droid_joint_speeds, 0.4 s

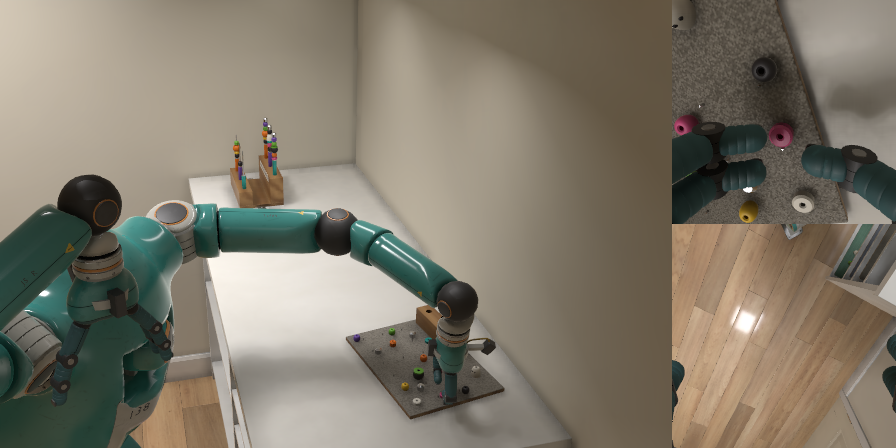R joints 170 100 -91 121 140 -116 4, 278 -284 1166, -1 0 -100, 47 88 0, 126, tips 0 -75 146, 12 74 147, -12 74 147. L joints 108 47 -82 57 -91 92 -39, 640 246 831, -7 19 -98, 31 -93 -20, 20, tips 0 19 129, 12 -18 131, -12 -18 131. Torso joints 393. Base. Camera 804 -992 1772, -27 86 -43, 95 30 0

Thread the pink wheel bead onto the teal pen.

[0.00, 0.00, 0.00, 0.00, 0.00, 0.00, 0.00, 0.00, 0.000, 0.000, 0.000, 0.000, 0.000, 0.000, 0.000, 0.000, 0.000, -0.06, 0.00, 0.00, 0.00, -0.01, -0.07, -0.02, 0.84, 0.000, 0.000, 0.000, 0.000, 0.000, 0.000, 0.000, 0.000, 0.000, 0.000, 0.000, 0.000, 0.000]
